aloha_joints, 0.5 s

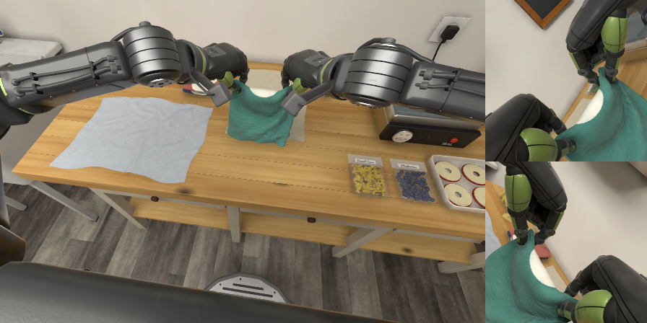R joints 91 40 -87 121 43 -62 58, 514 -38 1092, 32 8 -94, 79 52 32, 0, tips 14 49 124, 15 65 126, 7 45 63, -10 43 56, -22 42 51. L joints 81 48 -75 123 47 -60 46, 513 83 1092, 31 -11 -94, -78 53 -32, 0, tips 17 -51 123, 15 -66 125, 6 -46 63, -10 -43 56, -22 -42 51. Torso joints 469. Base. Head 8 56. Camera 106 10 1426, 55 8 -83, 14 -99 0
[1.413, 0.844, -1.314, 2.141, 0.823, -1.055, 0.808, 0.00, 0.017, -0.051, 0.123, 0.015, -0.066, 0.125, 0.006, -0.046, 0.063, -0.010, -0.043, 0.056, -0.022, -0.042, 0.051, 1.588, 0.696, -1.521, 2.108, 0.748, -1.084, 1.017, 0.00, 0.014, 0.049, 0.124, 0.015, 0.065, 0.126, 0.007, 0.045, 0.063, -0.010, 0.043, 0.056, -0.022, 0.042, 0.051, 0.469, 0.000, 0.000, 0.000, 0.141, 0.977]

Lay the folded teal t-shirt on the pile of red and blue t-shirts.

[1.413, 0.844, -1.314, 2.141, 0.822, -1.056, 0.809, 0.00, 0.022, -0.089, 0.098, 0.024, -0.023, 0.102, 0.006, -0.046, 0.063, -0.010, -0.043, 0.056, -0.021, -0.041, 0.051, 1.587, 0.697, -1.521, 2.108, 0.748, -1.084, 1.016, 0.00, 0.021, 0.089, 0.098, 0.024, 0.022, 0.102, 0.007, 0.045, 0.063, -0.010, 0.043, 0.055, -0.021, 0.041, 0.051, 0.469, 0.000, 0.000, 0.000, 0.139, 0.976]
